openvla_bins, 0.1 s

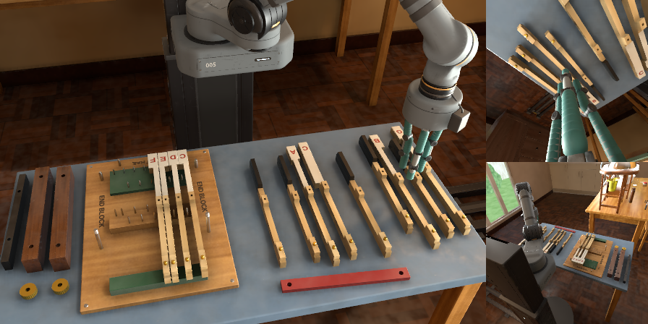R 365 11 1083, 0 74 67, -98 13 -15, 26. Base. Camera 840, 0 -74 -67

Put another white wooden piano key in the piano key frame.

144 127 132 128 128 128 52 128 128 128
